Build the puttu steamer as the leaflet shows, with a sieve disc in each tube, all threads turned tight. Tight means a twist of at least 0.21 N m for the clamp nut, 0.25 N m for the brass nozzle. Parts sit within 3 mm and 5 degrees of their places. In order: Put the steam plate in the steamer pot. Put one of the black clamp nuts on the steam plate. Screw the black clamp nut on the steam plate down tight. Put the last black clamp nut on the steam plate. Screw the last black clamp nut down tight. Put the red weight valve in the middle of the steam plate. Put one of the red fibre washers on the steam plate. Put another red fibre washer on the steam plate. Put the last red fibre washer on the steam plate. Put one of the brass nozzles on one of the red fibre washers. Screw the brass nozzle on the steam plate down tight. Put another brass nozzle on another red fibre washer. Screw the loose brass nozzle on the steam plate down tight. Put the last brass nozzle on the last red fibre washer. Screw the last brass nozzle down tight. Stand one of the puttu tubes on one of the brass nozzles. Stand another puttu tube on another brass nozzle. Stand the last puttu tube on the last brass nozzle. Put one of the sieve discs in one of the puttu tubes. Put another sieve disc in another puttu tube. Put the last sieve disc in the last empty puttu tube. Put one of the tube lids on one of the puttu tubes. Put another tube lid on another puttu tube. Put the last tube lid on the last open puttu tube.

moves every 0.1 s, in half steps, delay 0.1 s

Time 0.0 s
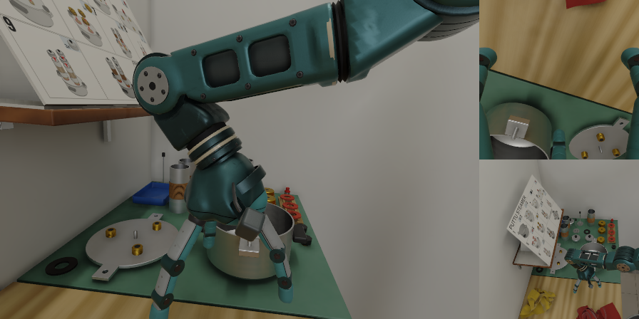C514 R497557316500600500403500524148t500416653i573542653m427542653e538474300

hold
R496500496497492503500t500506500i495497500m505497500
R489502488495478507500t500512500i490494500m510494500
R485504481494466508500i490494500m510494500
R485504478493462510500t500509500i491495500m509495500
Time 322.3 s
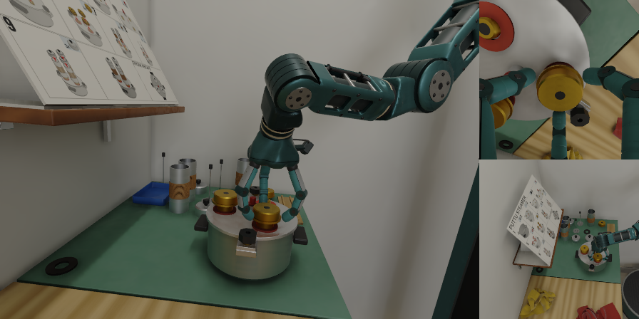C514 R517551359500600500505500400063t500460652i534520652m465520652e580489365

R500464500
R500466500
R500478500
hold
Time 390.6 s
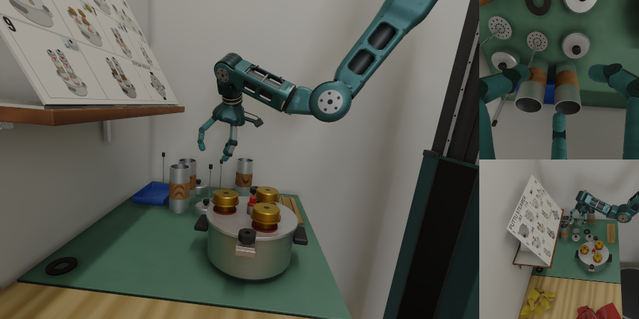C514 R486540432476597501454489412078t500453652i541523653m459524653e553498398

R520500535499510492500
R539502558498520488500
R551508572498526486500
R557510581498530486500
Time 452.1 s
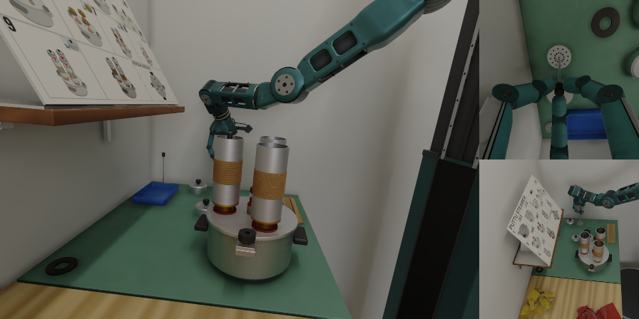C514 R488554468500600500441500420012t500486653i512507653m486508652e534489420

Rt500505500i495497500m504498500
Rt500503499i496498498m503498499
Rt500507496i490494494m509495495
Rt500512493i484491489m515491490
R500498500t500513492i483490488m517490489
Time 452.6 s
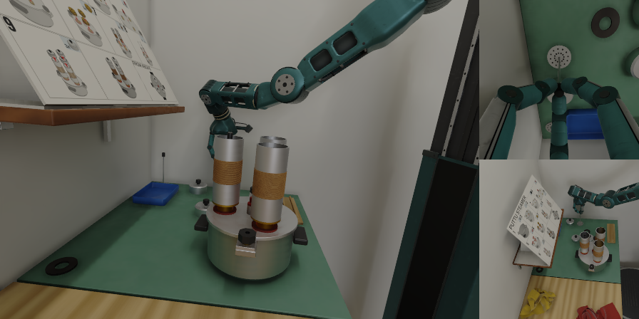C514 R488554468500600500441500420007t500489653i510506653m488507653e534489420

R500488500t500509495i488493492m511494493
R500478500
R500472500t500508496
R500474500
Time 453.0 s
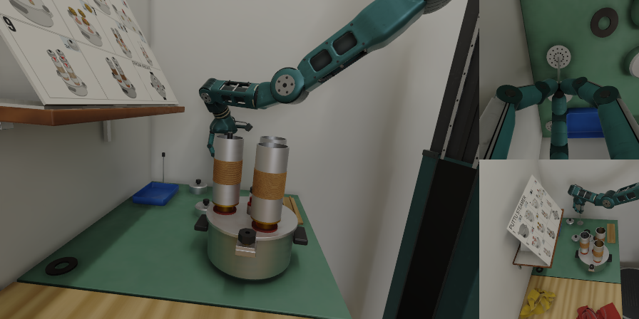C514 R488551468500600500440500420007t500489652i509505653m489507652e534490420

R500484500
hold
Rt500510495i487493492m513493493
Rt500511494i485492490m514492491
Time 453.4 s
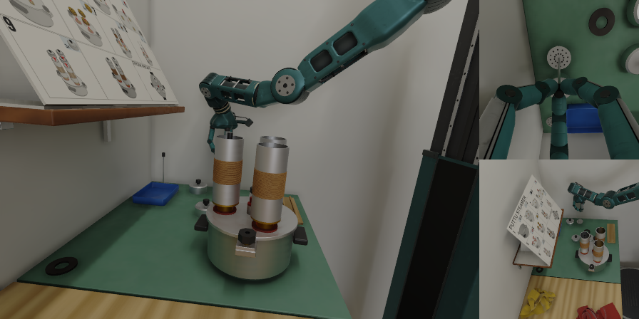C514 R488549468500600500440500420007t500489652i509505652m489507652e534490420

R500498498t500512493i483491489m516491490
R492488491502496502500
R482478481505492503500
R468462467507488503500t500512494
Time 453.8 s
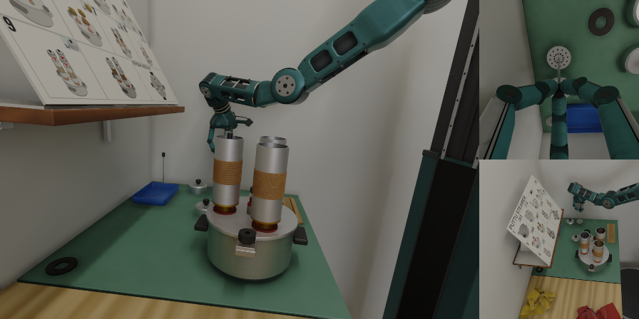C514 R487547467499600501442500419006t500489652i509505652m489506652e534491418

R457450455507484503500
R452440450507482503500
R453438451505482503500
R452436456503484504500
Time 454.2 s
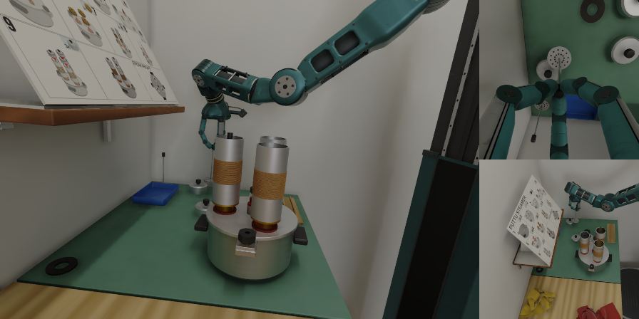C514 R479539459497600505450503413006t500489652i509505652m489506652e532491413

R454440459503486504500
R464454468503488504500
R474470478503492504500
R488486490
